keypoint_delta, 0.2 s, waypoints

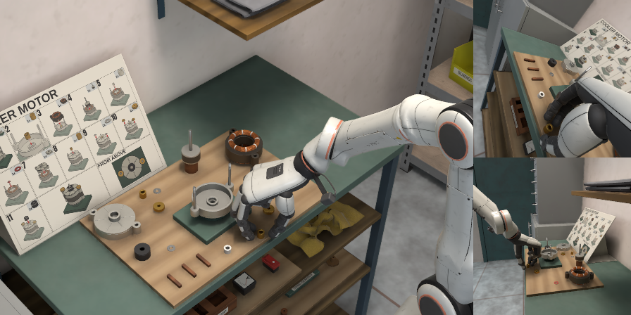R 79 1292 1193, -3 100 0, -100 -3 6, 27, tips 22 42 177, 34 92 179, 9 90 177, -14 57 94, -30 56 84. Camera 1325, 1 67 74, 100 -2 0

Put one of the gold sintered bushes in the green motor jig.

R500500500490500500510501499t500505500i500492499m500496500r500500500l500500500
